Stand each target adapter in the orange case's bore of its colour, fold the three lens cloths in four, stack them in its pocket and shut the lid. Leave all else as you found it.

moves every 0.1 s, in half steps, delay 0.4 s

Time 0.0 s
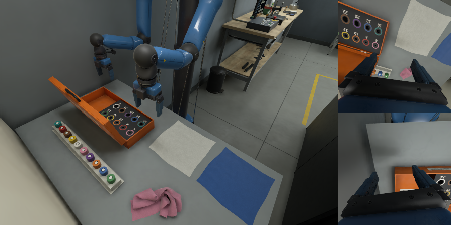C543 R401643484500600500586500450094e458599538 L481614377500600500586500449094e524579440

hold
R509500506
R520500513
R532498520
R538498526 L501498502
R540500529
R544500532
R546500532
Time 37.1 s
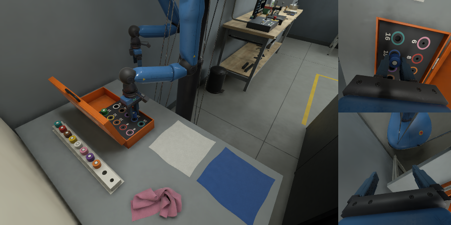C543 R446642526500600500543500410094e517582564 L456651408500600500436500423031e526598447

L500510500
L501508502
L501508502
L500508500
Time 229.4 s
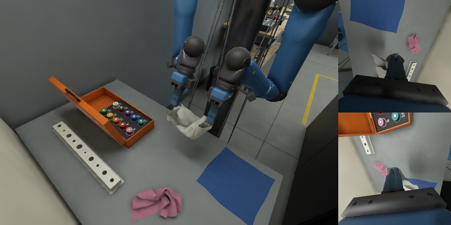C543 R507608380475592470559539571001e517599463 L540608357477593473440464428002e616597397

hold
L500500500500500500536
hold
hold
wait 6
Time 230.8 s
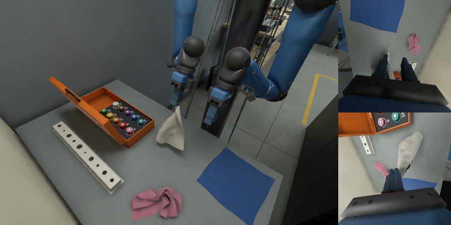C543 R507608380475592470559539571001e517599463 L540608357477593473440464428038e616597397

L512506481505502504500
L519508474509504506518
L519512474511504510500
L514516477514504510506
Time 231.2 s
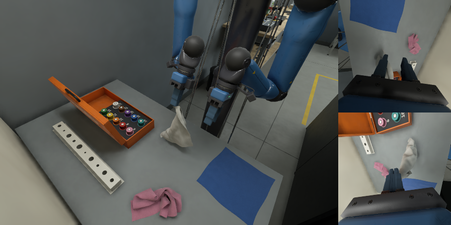C543 R507608380475592470559539571001e517599463 L540608356476593473441464428038e616597398

L504522488518506510500
L496528498521506511507
L493530500521506511500
L492530503521506511506
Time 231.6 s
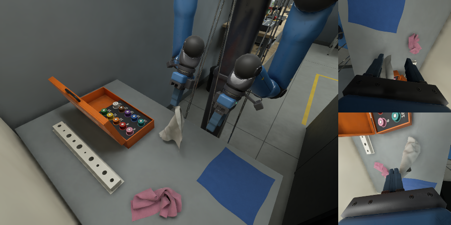C543 R507608380475592470559539571001e517599463 L544611351469594483440467427065e616597403

L493530504522506512500
L493530504522506512505
L494526502520506509500
L494522502517504508500
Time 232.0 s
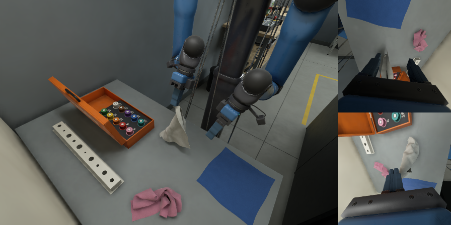C543 R507608380475592470559539571001e517599463 L543617350462593497439473425078e613597406

L497516502513502506500
L498510501507502503500
L500504500503502501500
hold
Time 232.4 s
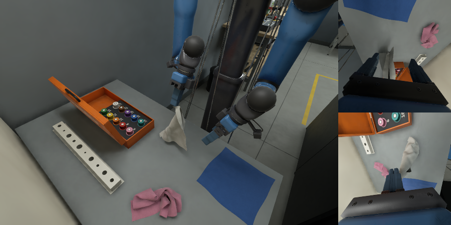C543 R507608380475592470559539571001e517599463 L541624351454588515438481424083e610597405

hold
hold
hold
hold
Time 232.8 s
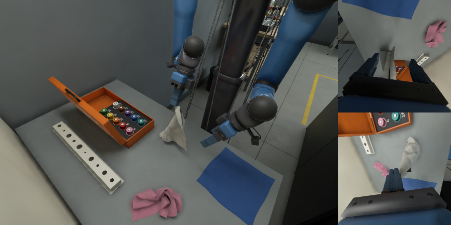C543 R507608380475592470559539571001e517599463 L541625351453586519437483424083e609597405

hold
hold
hold
hold
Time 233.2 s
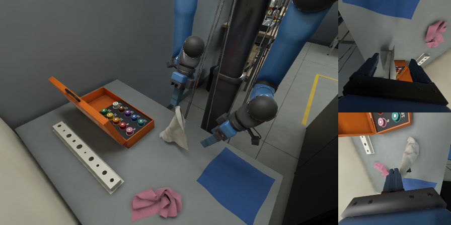C543 R507608380475592470559539571001e517599463 L541625351453586519437483424083e609597405

hold
hold
hold
hold
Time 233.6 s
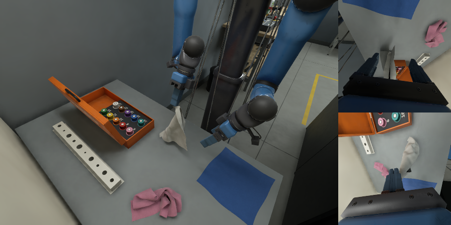C543 R507608380475592470559539571001e517599463 L541625351453586519437483424083e609597405

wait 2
L500506500503500501500
L499514498506500501493
L497524495509500504500
L496536493513500506485
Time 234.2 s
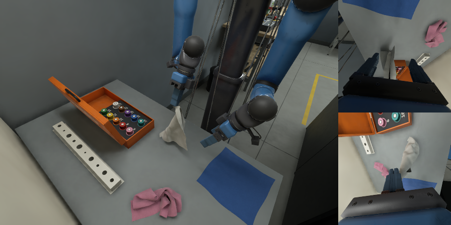C543 R507608380475592470559539571001e517599463 L541625351453586519437483424083e609597405

L494546490517502508500
L494550487520502509477
L495552489521502508500
L495550489520502506471
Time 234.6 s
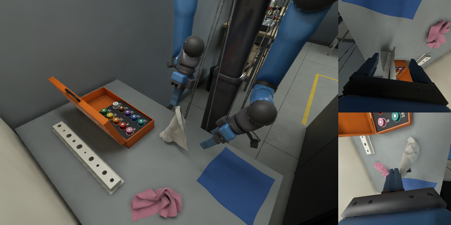C543 R507608380475592470559539571001e517599463 L541629351452584524437486423083e608598404

L496546490518502505500
L496538493516500507485
L497528495510500505500
L498516497506500501500
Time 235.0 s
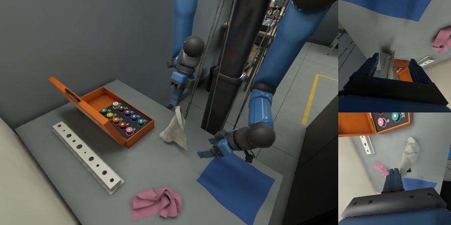C543 R507608380475592470559539571001e517599463 L540641348447576537437494423074e604599398

L499506498
L500502500500500500500
hold
hold
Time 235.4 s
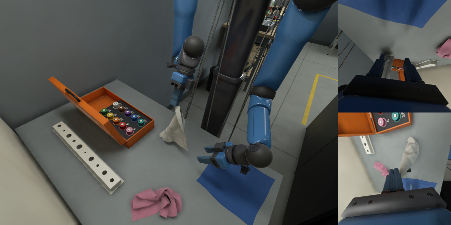C543 R507608380475592470559539571001e517599463 L539648346445570546436500423052e601599393

L498500504501500502500
L493502507502500503493
L484504512506500506500
L478506518507500507486
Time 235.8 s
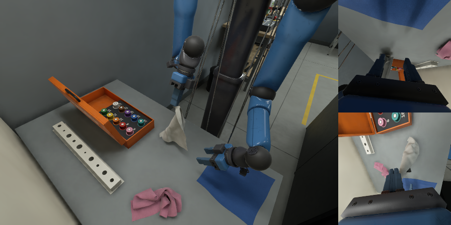C543 R507608380475592470559539571001e517599463 L539649346445570546436500423052e601599393

L472508523509500511500
L468510525510500512479
L468510525510500512500
L469512526509500511500
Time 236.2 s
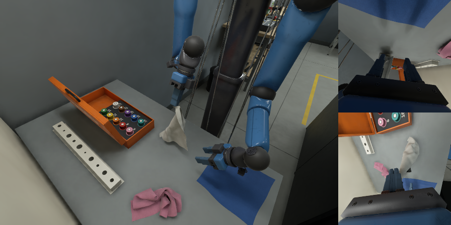C543 R507608380475592470559539571001e517599463 L535650349442566548436500423052e601599393

L469516526505500508500
L472518523503500505500
L475518520
L480514517500500500497
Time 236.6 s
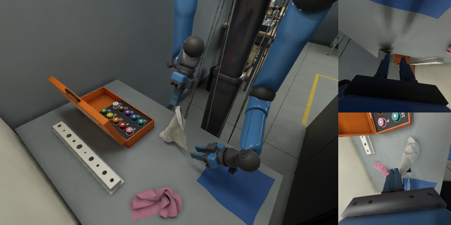C543 R507608380475592470559539571001e517599463 L529652354437557552436500423031e601599392

L487510513500500500497
L493506507500500500497
L498502504
L498500501500500500497
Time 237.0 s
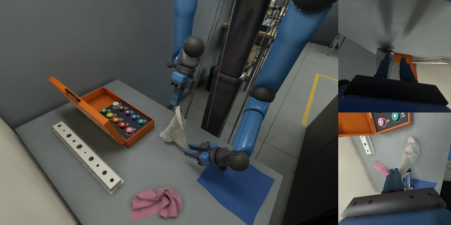C543 R507608380475592470559539571001e517599463 L523656359435554554436500423031e601599392

L500500500
hold
L500500500500500500472
hold
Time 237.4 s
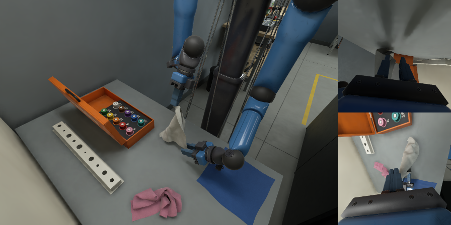C543 R507608380475592470559539571001e517599463 L522657360435554554436500423028e601599392

hold
hold
hold
hold
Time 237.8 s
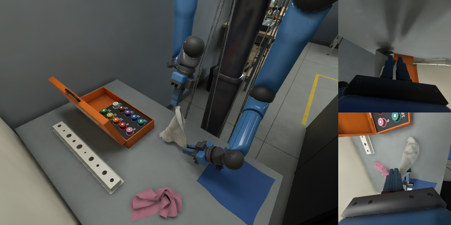C543 R507608380475592470559539571001e517599463 L522657360435554554436500423002e601599392

hold
hold
hold
hold
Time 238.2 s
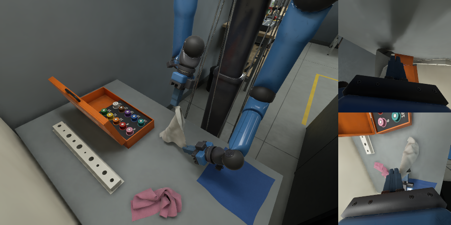C543 R507608380475592470559539571001e517599463 L522657360435554554436500423002e601599392

hold
L503496498497500499500
R498500501 L508492497493500497500
R496502505 L511486495490498495500
R494502509 L517478494486498492500
R492502510 L522472491482500490500
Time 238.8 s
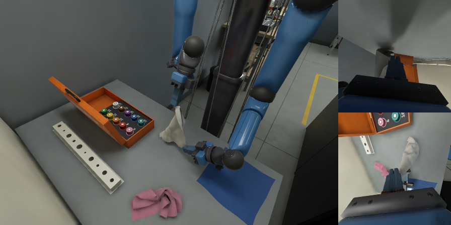C543 R507608380475592470559539571001e517599463 L522657360436555554436500423002e601599392

R492502510 L524468490478500488500
R492504510 L523468488478498488500
R492504510 L524468490478498488500
R492504510 L522468491478498488500
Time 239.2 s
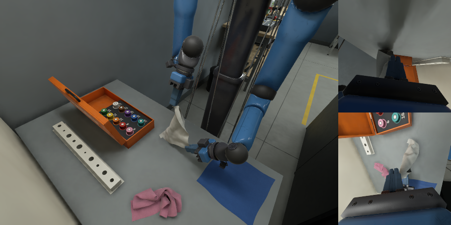C543 R506608381475592470559539571001e517599465 L526652359439564547436495423002e604599397

R492504510 L521466492478498488500
R490502511 L521464492478496488500
R490502511 L517460494479496489500
R492504510 L514460496479496489500
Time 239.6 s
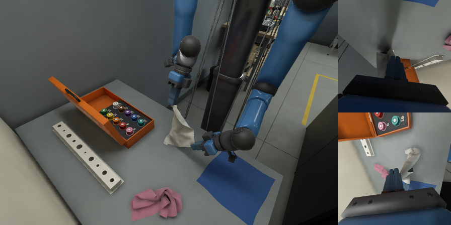C543 R504609383475592470559539571001e517598468 L531645356445576533437488423002e608598402

R492504510 L514460496478496488500
R490504511 L513458499478496488500
R490504511502500499500 L510456501478496488500
R492502510 L508454502478494488500
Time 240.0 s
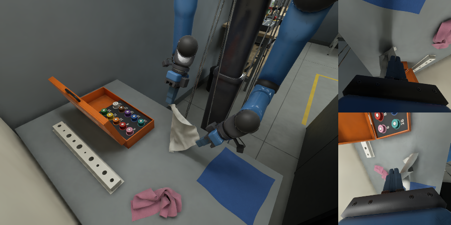C543 R502610386475592470559539571001e517598471 L535637354451585518438481424002e612597406

R492502510 L505454504481494488500
R490504511 L503454505481494488500
R489504509 L502454506478494488500
R491504508 L500452507478494488500
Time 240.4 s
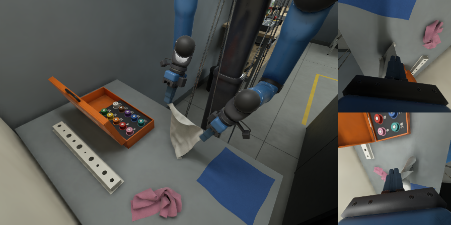C543 R500611388475592471559538571001e518598473 L537627354459591501439474426002e617596406

R492504510 L496452509479492489500
R492502510 L496456509482492490500
R493502507 L496462509486494492500
R494502506 L497474507490496495500
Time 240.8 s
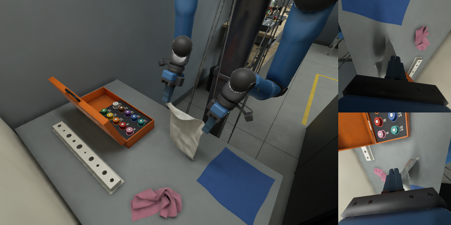C543 R498612390475592471559538571001e519597476 L538616356468594485439468427002e618596401

L498484504492498495500
hold
R500500500 L501498502
hold
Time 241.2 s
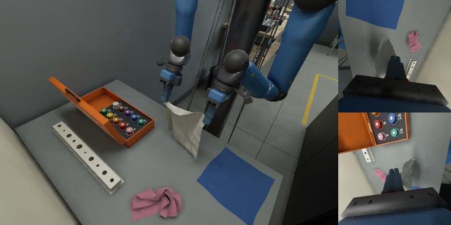C543 R496612392475592471559538571001e520597478 L537608358475593472441463428002e615598396

hold
hold
hold
hold
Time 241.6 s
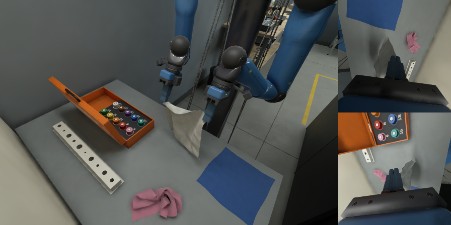C543 R496612392475592471559538571001e520597478 L537607358476593471441462429002e614598395

hold
hold
hold
hold
